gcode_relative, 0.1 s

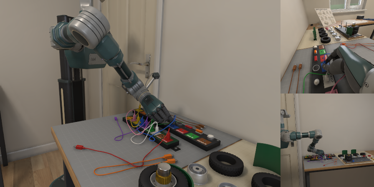R 583 -75 40, 62 30 -72, 57 -81 16, 0, tips 19 40 124, 16 58 126, 6 45 63, -10 43 56, -22 41 51. Base. Camera 810 -708 293, -50 84 -21, 86 52 3

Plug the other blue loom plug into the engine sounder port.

G91 G1 X1.1 Y0.2 Z2.9
